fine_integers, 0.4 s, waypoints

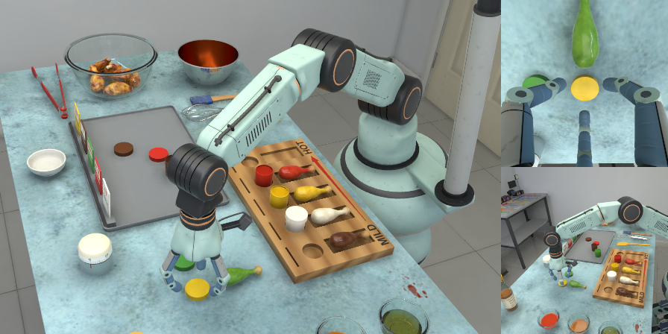R 555 281 34, -1 0 -100, 50 86 0, 59, tips 0 -37 147, 33 19 146, -33 19 147. Base. Camera 822 978 871, -36 -71 -61, -91 41 7
55548,28056,3406,-8148,-30218,-1,5941,0,-3747,14688,3256,1891,14647,-3288,1903,14667,0,0,0

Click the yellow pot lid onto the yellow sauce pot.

55497,27987,1506,-8148,-30224,-8,4494,0,-2737,14688,2631,1472,14646,-2558,1530,14666,-10,2,0
